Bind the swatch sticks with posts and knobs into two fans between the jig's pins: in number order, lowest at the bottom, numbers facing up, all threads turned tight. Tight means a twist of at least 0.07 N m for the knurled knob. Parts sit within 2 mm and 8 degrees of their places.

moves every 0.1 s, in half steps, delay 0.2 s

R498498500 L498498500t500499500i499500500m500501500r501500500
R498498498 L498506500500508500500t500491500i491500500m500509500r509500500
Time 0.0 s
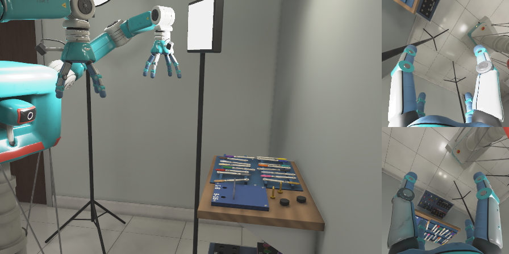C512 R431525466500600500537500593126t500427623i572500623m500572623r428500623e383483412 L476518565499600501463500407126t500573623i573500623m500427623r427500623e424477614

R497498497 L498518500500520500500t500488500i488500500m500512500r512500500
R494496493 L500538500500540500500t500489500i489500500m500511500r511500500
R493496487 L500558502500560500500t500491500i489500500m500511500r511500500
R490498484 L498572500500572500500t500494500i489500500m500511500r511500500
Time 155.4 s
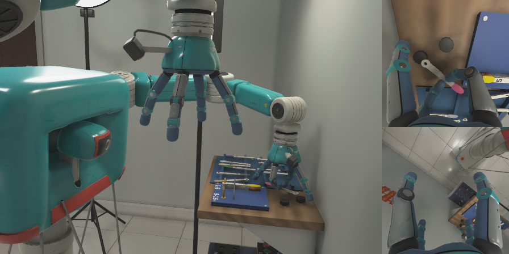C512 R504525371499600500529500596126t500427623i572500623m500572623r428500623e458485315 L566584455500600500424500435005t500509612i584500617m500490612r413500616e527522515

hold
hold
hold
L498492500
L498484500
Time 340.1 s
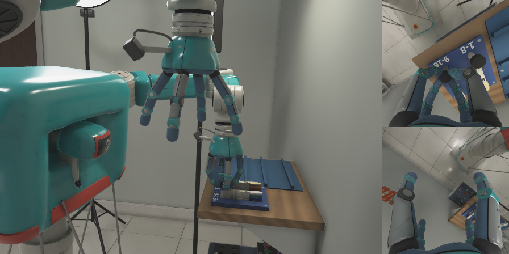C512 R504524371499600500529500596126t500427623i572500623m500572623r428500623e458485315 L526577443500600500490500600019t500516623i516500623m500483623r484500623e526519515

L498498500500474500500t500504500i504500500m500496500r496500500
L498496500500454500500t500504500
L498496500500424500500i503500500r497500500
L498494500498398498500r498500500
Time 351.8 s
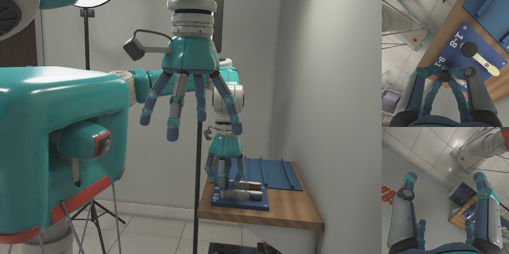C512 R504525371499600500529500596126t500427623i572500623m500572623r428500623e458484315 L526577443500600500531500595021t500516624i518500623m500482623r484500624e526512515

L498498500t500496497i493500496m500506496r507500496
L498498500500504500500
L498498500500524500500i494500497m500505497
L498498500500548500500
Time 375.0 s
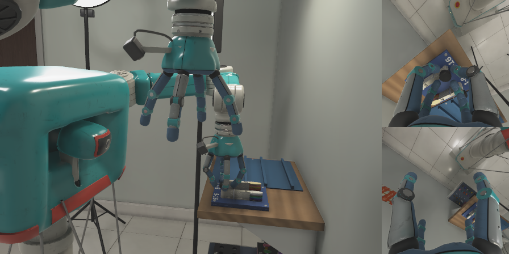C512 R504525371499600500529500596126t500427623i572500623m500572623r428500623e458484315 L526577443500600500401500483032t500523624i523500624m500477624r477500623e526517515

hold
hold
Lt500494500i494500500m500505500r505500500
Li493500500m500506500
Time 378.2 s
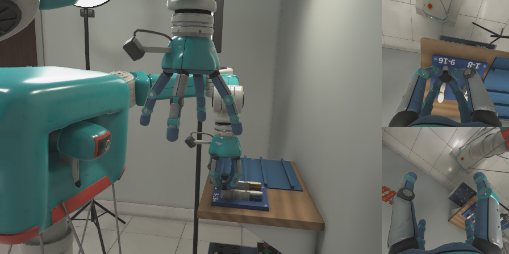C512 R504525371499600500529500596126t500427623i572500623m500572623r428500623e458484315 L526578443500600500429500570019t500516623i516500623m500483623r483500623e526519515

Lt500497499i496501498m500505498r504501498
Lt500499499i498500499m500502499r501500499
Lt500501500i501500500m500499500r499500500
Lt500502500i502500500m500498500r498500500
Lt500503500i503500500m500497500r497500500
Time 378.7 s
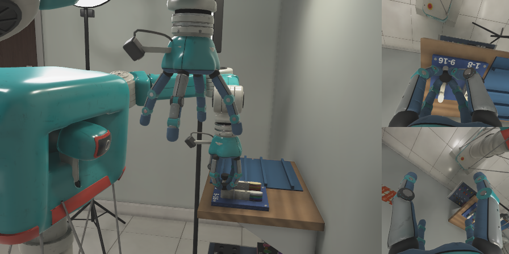C512 R504525371499600500529500596126t500427623i572500623m500572623r428500623e458484315 L526578443500600500429500570021t500517623i516500623m500483623r482500623e526519515

Lt500504500i504500500m500496500r495500500
Lt500504500i505500500m500496500r497500500
hold
hold
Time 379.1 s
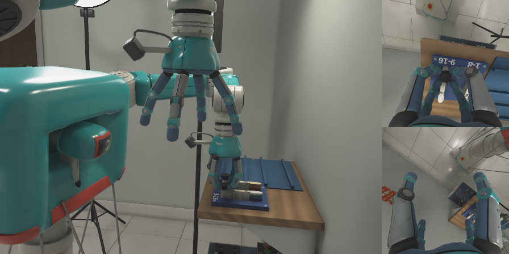C512 R504525371499600500529500596126t500427623i572500623m500572623r428500623e458484315 L526578443500600500429500570028t500521623i520500623m500479623r478500623e526519515

hold
L500494500500498500500
L498488500500484500500
L498478500500464500500
L499472504500436500500e495474503
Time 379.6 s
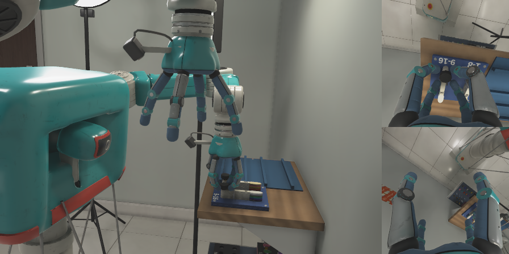C512 R504525371499600500529500596126t500427623i572500623m500572623r428500623e458484315 L526577443500600500427500569031t500522623i522500623m500478623r478500623e526518515

L499470506500412500500e495474507
L498480509500398500500e495482507
L501490512500390500500
L501496514500388500500
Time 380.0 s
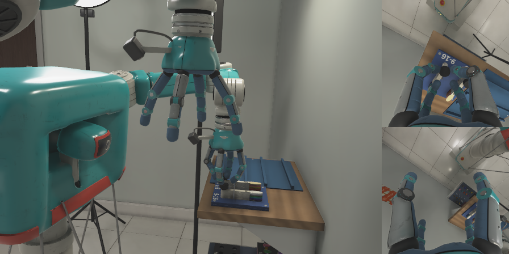C512 R504524371499600500529500596126t500427623i572500623m500572623r428500623e458484315 L526572444500600500403500523031t500522623i522500623m500478623r478500623e525513516

L501496514498388498500
L501498516498388498500
L501498516500386500500
L499498515500388500500e494488511
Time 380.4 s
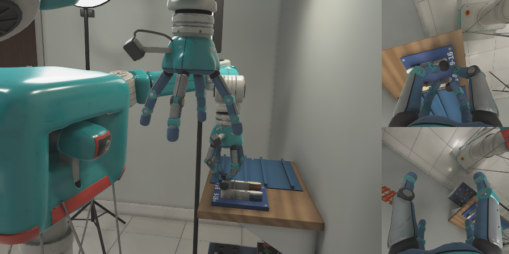C512 R504525371499600500529500596126t500427623i572500623m500572623r428500623e458484315 L527572447500600500417500444031t500522623i522500623m500478623r478500623e524512520

L501498514500388500500e493484514
L501496514498386500500
L501498514498386500500
L501496514500388498500
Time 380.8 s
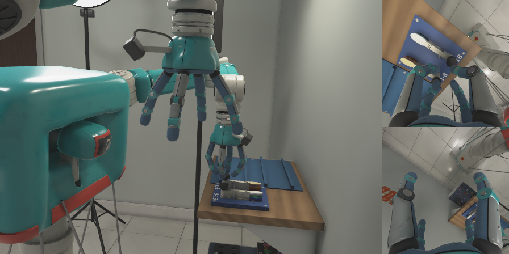C512 R504525371499600500529500596126t500427623i572500623m500572623r428500623e458484315 L527572450500600500487500401031t500522623i522500623m500478623r478500623e523510522

L499498515500388500500
L499498515500388500500
L501498514500388500500e494490510
L501496514500388500500e492486512
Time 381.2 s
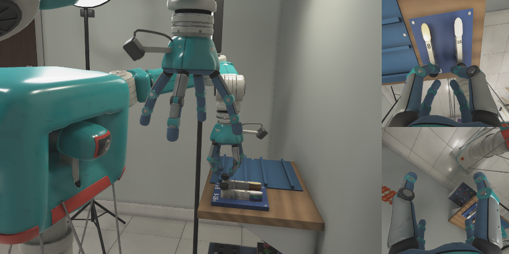C512 R504524371499600500529500596126t500427623i572500623m500572623r428500623e458484315 L527572453500600500565500424031t500522623i522500623m500478623r478500623e522509525

L501496514498388500500e491488514
L501498514500386500500
L501498514500386500500
L501500512500388498500
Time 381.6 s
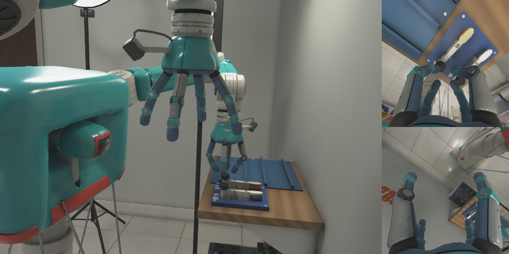C512 R504525371499600500529500596126t500427623i572500623m500572623r428500623e458484315 L528572456500600500600500497031t500522623i522500623m500478623r478500623e520507527

L501504512500390498500
L500512508498394500500e497498505
L499522504498402500500
L498520502500424500500
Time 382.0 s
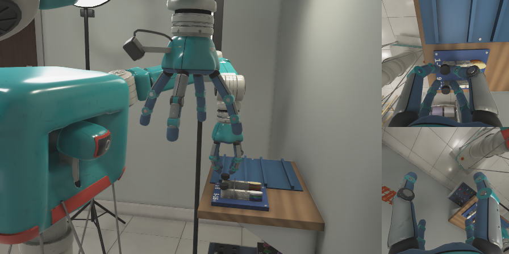C512 R504524371499600500529500596126t500427623i572500623m500572623r428500623e458484315 L529573458500600500570500572031t500522623i522500623m500478623r478500623e519506529

L498514500500448500500
L498506500500474500500
L498500500500492500500
hold
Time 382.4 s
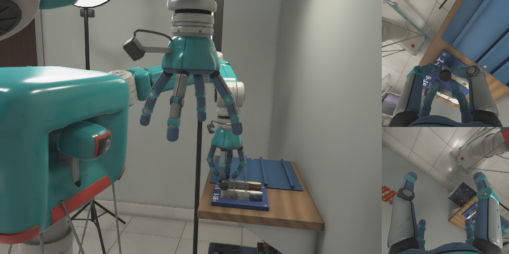C512 R504525371499600500529500596126t500427623i572500623m500572623r428500623e458484315 L528577459500600500526500596031t500522623i522500623m500478623r478500623e519507529

hold
Lt500495500i495500500m500506500r504500500
hold
L498498500t500495500i495500500r504500500
Lt500495500i494500500m500506500r505500500
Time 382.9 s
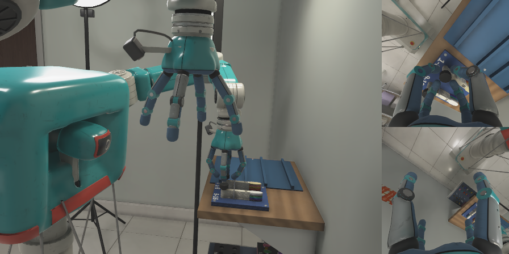C512 R504525371499600500529500596126t500427623i572500623m500572623r428500623e458484315 L528577459500600500525500597027t500520623i521500623m500480624r479500623e519507529

Lt500495500i494500500m500506500
Lt500500499i496500500m500501499r505500500
Lt500497498i495500497m500506497r503500498
Lt500493496i490500494m500511494r508500495
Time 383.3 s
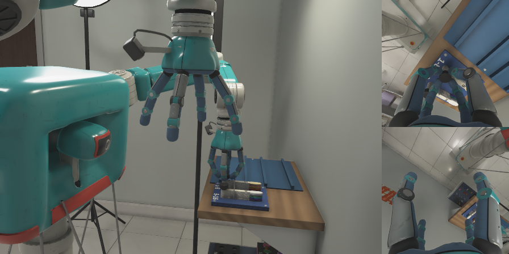C512 R504524371499600500529500596126t500427623i572500623m500572623r428500623e458484315 L528577459500600500525500597020t500516624i516500624m500483625r483500624e519507529

Lt500491496i489500494m500513494r510500495
Lt500492497m500512495
L498496500500512500500r509500496
L498496500500534500500
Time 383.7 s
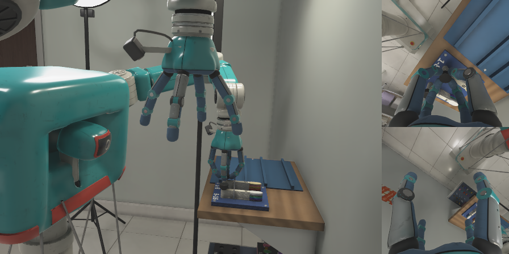C512 R504525371499600500529500596126t500427623i572500623m500572623r428500623e458484315 L528577459500600500525500597018t500516623i516500623m500484623r484500623e519507529

L498498500500564500500
L498498500502592500500e500500502
L498498500502608500500
L498498500500614500500
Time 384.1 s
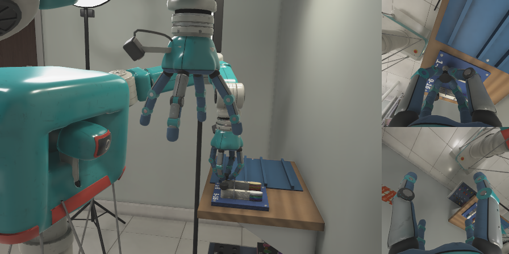C512 R504525371499600500529500596126t500427623i572500623m500572623r428500623e458484315 L528577459500600500565500576018t500516623i516500623m500484624r484500623e519508529

L498498500500616500500
L498498500502616500500e502502498
L498498500502616500500
L498498500500616500500
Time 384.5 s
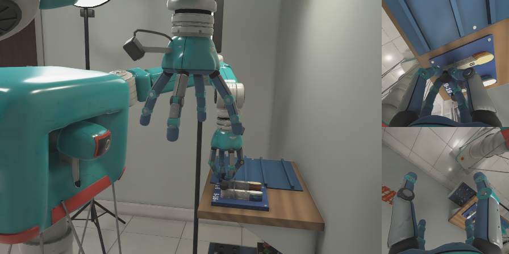C512 R504524371499600500529500596126t500427623i572500623m500572623r428500623e458484315 L528577459500600500600500502018t500516623i516500623m500484624r484500623e520509529

L498498500500616500500
L498498500500616500500e500502500
L498498500502616500500
L500498502502616500500
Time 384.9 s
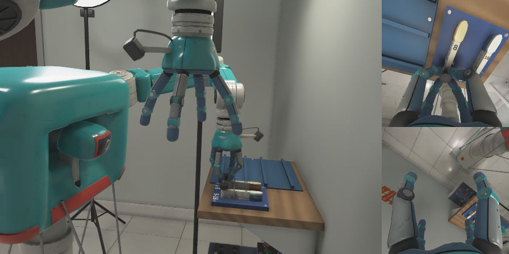C512 R504525371499600500529500596126t500427623i572500623m500572623r428500623e458484315 L528578459500600500566500425018t500516623i516500623m500484624r484500623e520510529

L498498502500616500500
L498498500500616500500
L498498500500616500500e500502500
L498498500502616500500
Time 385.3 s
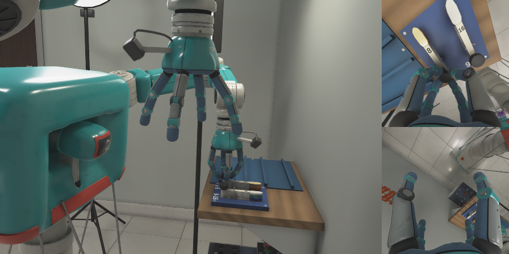C512 R504525371499600500529500596126t500427623i572500623m500572623r428500623e458484315 L528578459500600500486500401018t500516623i516500623m500484624r484500623e520512530

L498498500502616500500
L498498500500616500500
L500498500500616500500e500502500
L498498500502616500500
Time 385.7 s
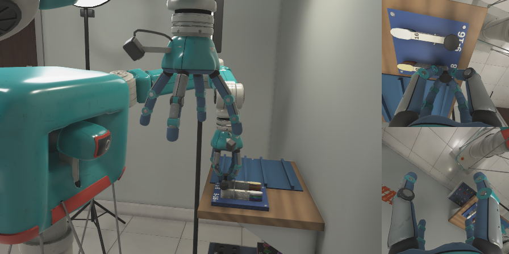C512 R504525371499600500529500596126t500427623i572500623m500572623r428500623e458484315 L528578459500600500416500446018t500516623i516500623m500484624r484500623e520513530

L498498500502616500500
L498498500502616502500
L498498500500616500500e500504500
L498498500500616500500
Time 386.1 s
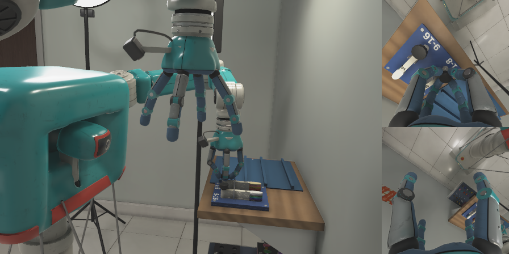C512 R504525371499600500529500596126t500427623i572500623m500572623r428500623e458484315 L528578459500600500404500529018t500516623i516500623m500484624r484500623e520514530

L498496500502616500500
L500498500502616500500
L500498500500590500500e500502500
L498498500500544500500
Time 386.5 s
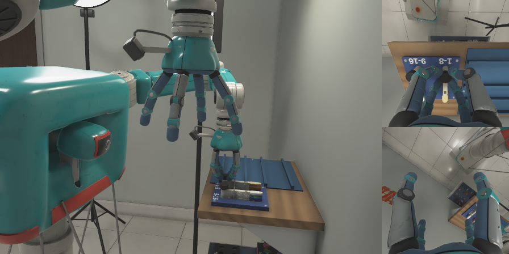C512 R504525371499600500529500596126t500427623i572500623m500572623r428500623e458484315 L528578459500600500459500591018t500516623i516500623m500484624r484500623e520515530

hold
Li491501496r509501496
hold
Lt500496498i495500498m500506497r505500498
Lt500501500i499500500m500501500r501500500
L498496500500498500500t500502500i501500500m500498500r498500500
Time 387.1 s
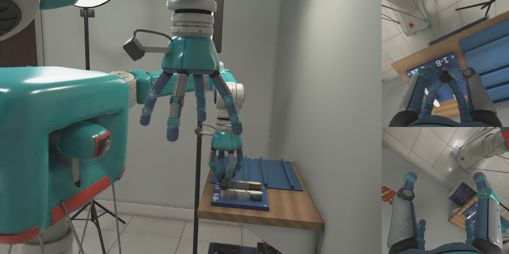C512 R504524371499600500529500596126t500427623i572500623m500572623r428500623e458484315 L528578459500600500477500597019t500516623i516500623m500484624r484500623e520514530

L498498500500494500500t500503500i503500500m500497500r497500500
L498498502500482500500t500503500i504500500m500496500r496500500
L498496502500466500500t500505500i505500500m500494500r495500500
L498496500500440500500m500496500r497500500
L500496500500410500500t500502500
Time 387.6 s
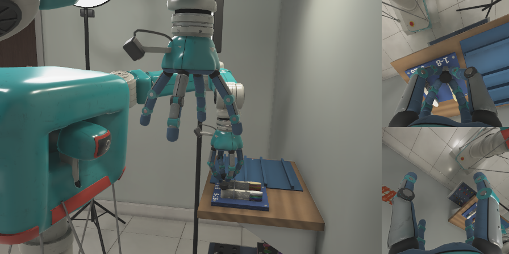C512 R504525371499600500529500596126t500427623i572500623m500572623r428500623e458484315 L528578459500600500468500595025t500519623i519500623m500481624r480500623e520514530

L500494500498390500500m500499499e498490500
L498494500498384498500
L498494500500382498500
L498496500500384500500
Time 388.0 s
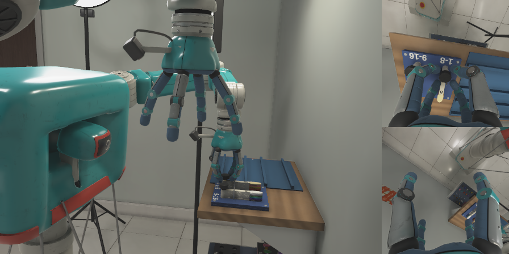C512 R504524371499600500529500596126t500427623i572500623m500572623r428500623e458484315 L529577459500600500415500553031t500522623i522500624m500478623r478500623e520513530

L498498500498384500500e499492496
L498498500498382500500
L498496500498382500500
L500496500500384498500
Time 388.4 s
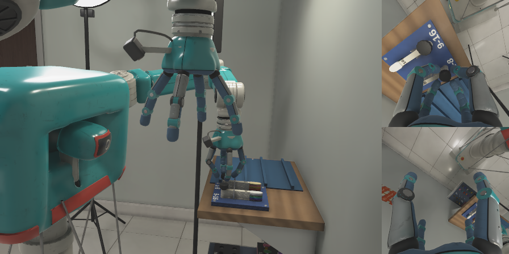C512 R504525371499600500529500596126t500427623i572500623m500572623r428500623e458484315 L528577459500600500405500470032t500522623i522500624m500477623r478500623e520512530

L500498500500384498500
L498498500500382500500e500492498
L498498500498384500500
L498496500498384498500
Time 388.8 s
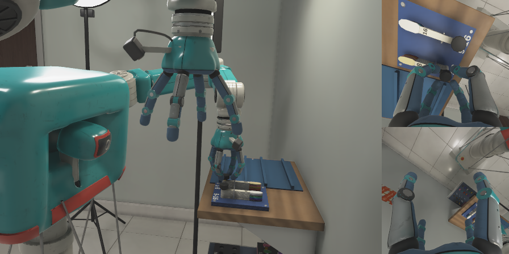C512 R504525371499600500529500596126t500427623i572500623m500572623r428500623e458484315 L528577459500600500462500408032t500522623i522500624m500477623r478500623e520511530

L498496500500384500500
L498496500500382500500e500490498
L498498500498384500500
L498498500498384498500
